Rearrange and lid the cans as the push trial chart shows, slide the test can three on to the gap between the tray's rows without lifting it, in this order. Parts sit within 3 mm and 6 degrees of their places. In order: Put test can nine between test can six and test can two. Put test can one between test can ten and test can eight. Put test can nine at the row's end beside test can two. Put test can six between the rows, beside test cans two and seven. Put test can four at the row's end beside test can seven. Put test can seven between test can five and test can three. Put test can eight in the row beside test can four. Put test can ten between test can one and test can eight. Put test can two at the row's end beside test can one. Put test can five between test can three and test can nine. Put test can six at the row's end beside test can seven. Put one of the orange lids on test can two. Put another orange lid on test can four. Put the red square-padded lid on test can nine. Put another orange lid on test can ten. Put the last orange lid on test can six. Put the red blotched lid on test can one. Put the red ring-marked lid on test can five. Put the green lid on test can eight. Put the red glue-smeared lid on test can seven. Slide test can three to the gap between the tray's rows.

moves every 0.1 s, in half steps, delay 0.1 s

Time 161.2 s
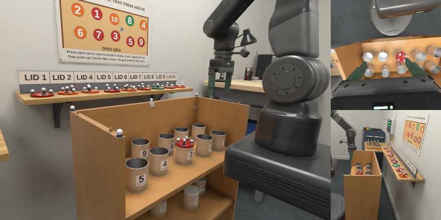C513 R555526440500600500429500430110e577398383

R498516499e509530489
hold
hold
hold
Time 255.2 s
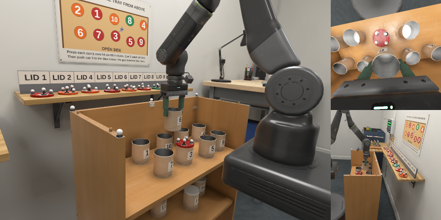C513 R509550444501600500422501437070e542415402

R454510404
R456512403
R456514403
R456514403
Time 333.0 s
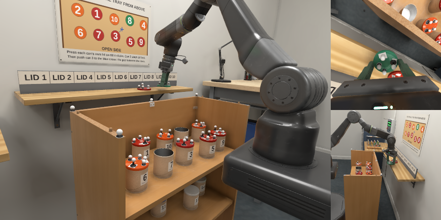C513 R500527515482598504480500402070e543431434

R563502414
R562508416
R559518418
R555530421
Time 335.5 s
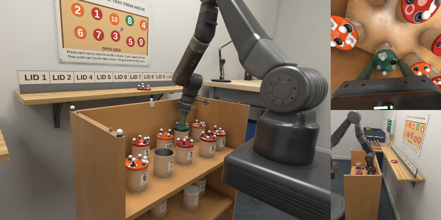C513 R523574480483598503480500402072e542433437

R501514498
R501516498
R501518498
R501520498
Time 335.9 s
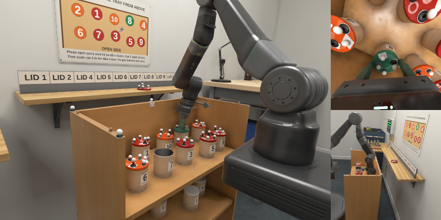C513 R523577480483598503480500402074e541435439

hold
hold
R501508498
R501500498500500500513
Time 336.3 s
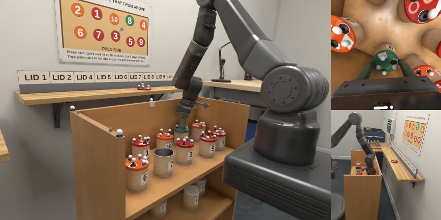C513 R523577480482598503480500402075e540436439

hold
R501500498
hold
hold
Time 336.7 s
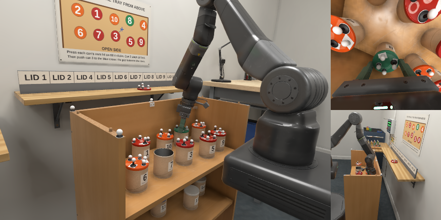C513 R523578480482598503480500402083e541435439

hold
R501494498
R501482498
R501466498500502500500
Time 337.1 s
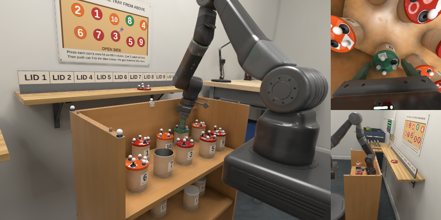C513 R523577480483598503480500402088e541435439

R501444498499506497500
R501424498499512497500
R501406498498516496500
R501398498496520495500
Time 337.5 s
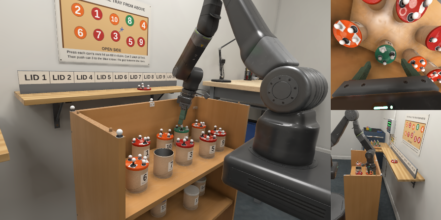C513 R523564480484599504474500403088e545428432

R500398500497522494500
R495406504499522495500
R480414511498522496500
R460420521498522496500
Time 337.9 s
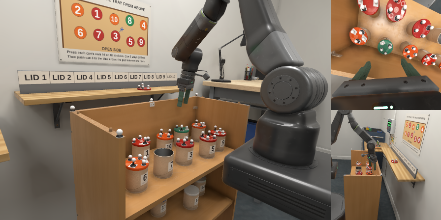C513 R523543481488599504459499409088e551418420

R441432531496522495500
R427442539496522495500
R418452543496522495500
R417458544497524494500
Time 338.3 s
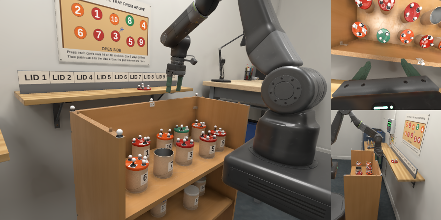C513 R509529488492600503445498417088e549418417

R415466548499524495500
R414472550498524496500
R414478552498522496500
R419482557498522496500
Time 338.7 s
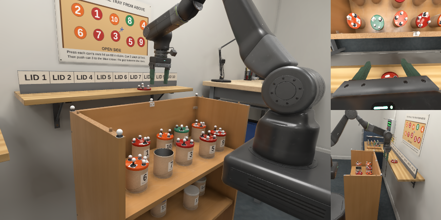C513 R491522499497600501431499428088e539426424

R426490557498518496500
R435498553499514497500
R454502540500508500500
R471502527
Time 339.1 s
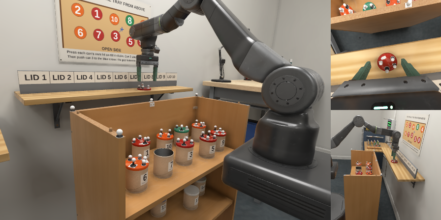C513 R475521510501600500422500437088e527441434

R488498514
hold
R501498498
hold
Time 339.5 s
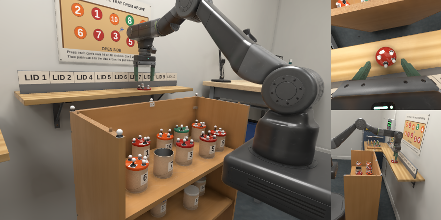C513 R473521513500600500422500437088e523446437

R501502498
R501516498
R501534498
R501544498
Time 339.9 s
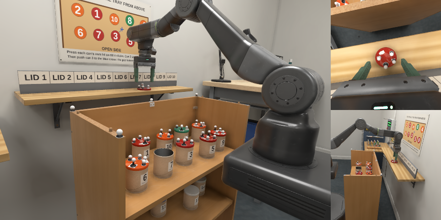C513 R473524513500600500422500437088e523446437

R501542498
R501534498
R501522498
R501508498
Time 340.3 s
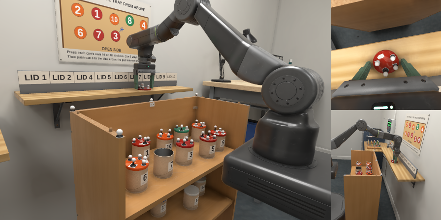C513 R473532513500600500422500437088e522448438

hold
R501500498500502500480
hold
R501500498500500500500
hold
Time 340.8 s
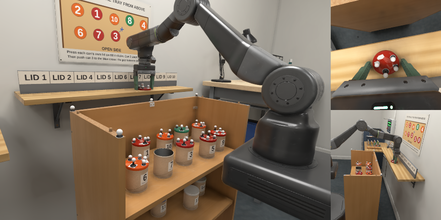C513 R473533513500600500422500438088e522449438

hold
hold
R500498496
R505494484500500500495
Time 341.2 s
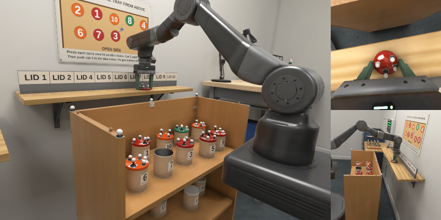C513 R473533513500600500422500438071e522449438

R508486470
R514472448
R519464428
R522462409
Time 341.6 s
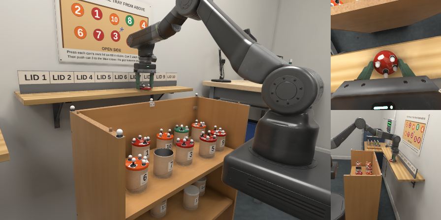C513 R474530507500600500422500438070e524443434

R526468402
R528480396
R529492394
R529504394
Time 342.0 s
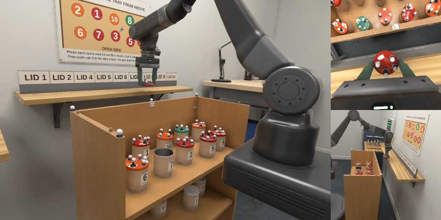C513 R479524487499600501422500438070e532428420

R529514397
R531522398
R530528400
R529534401
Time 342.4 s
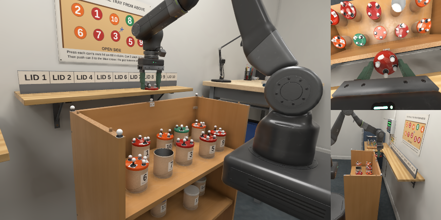C513 R485527465500600500422500438070e538418407

R528540403
R529546406
R528550408
R528558412
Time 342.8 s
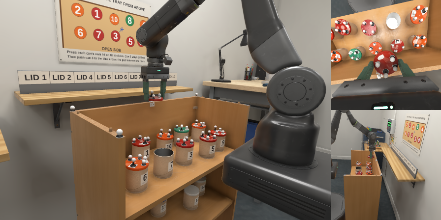C513 R491536445500600500422500438070e541414398

R527562416
R527568421
R524572426
R522570434
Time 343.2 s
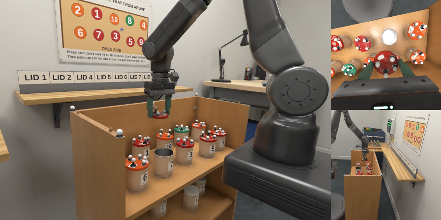C513 R497549427500600500422500438070e538415393

R520564445
R517550459
R512534472
R505516487
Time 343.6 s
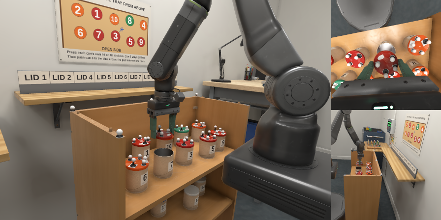C513 R501563415500600500422500438070e528419390

R502504497
hold
hold
hold
R504512498
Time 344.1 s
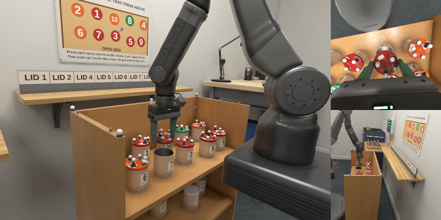C513 R501565413500600500422500438070e526420390

R506526497500500500490
R506536497
R506538497
R505532499
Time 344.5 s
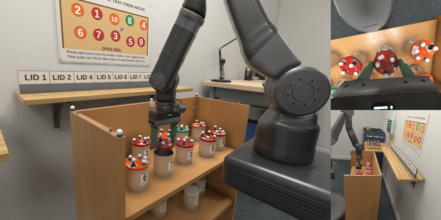C513 R502571413500600500422500438071e522424391

R503524499
R502518501
R500514500
R503514499
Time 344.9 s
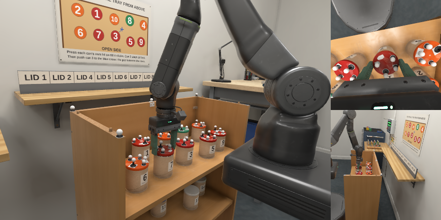C513 R502576412500600500422500438074e516428392

R503516499
R503516499
R502520501
hold
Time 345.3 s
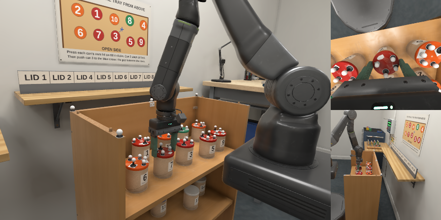C513 R502578412499600500422500438075e514430392

R502518501
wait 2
R503510499
R503502499501500498512
R503500499
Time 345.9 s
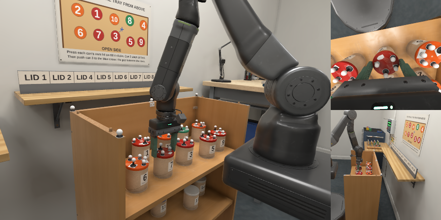C513 R502578412499600500422500438076e514430393

hold
hold
hold
hold
R502500501
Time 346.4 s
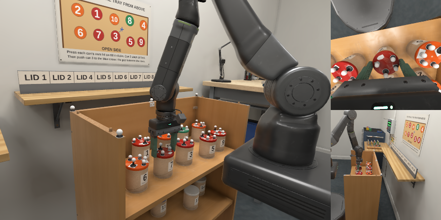C513 R502578412500600500422500438077e515430392

hold
R502496501
R502484501500502500500
R499468502500506500500
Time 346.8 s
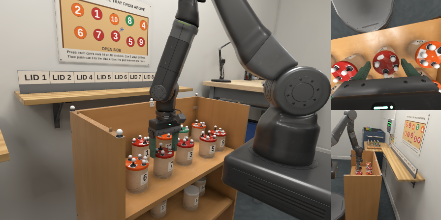C513 R502578412500600500422500438088e515430392

R498452503502516501500
R498442508503526502460
R503438511503532502460
R510440515503536502460
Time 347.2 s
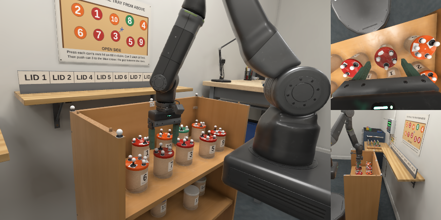C513 R502569413500600502415501447088e523423390

R526454519503534502500
R541472526506534501500
R552490530506534501475
R557502528504534500500
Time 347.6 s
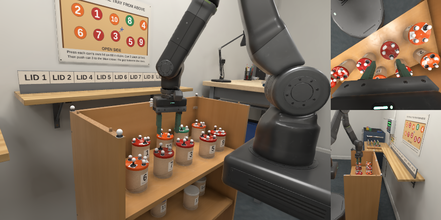C513 R506559418499600505405501470048e534416389

R561508526503536502500
R560508523503534502500
R551508516504522500500
R537506508503512499500
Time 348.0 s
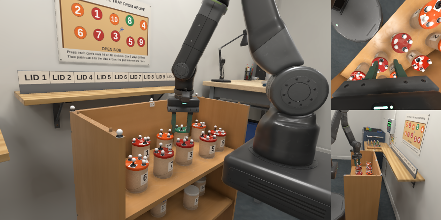C513 R519560423500600507400500495044e538415394

R520504502
hold
hold
hold
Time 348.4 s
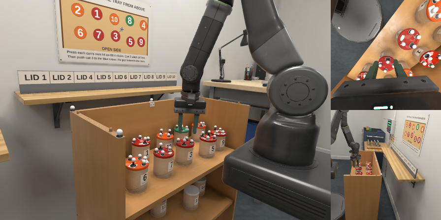C513 R524561424500600509400500501044e538415395

R503502499
R503514499e500514500
R500530500e501530498
R500544500e497544501
R500552500e490550506
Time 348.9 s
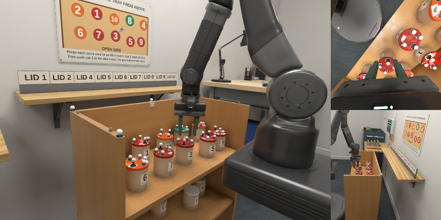C513 R524565424500600509400500501044e538418395

R503552499e490550506
R503546499e496546502
R501540498e503542499
R500540500e504540498
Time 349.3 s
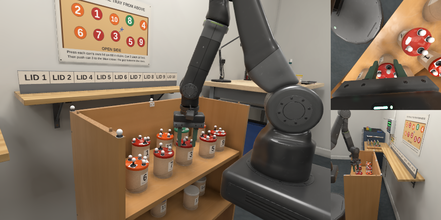C513 R524575424500600509400500501044e536429396

R500542500e500544500
R502542501e500542500
R503534499e509538496
R501522498e517526491
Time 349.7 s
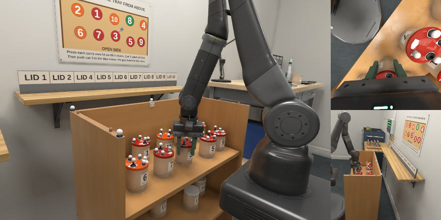C513 R524584424500600509400500501044e536438396

hold
R500500500
hold
hold
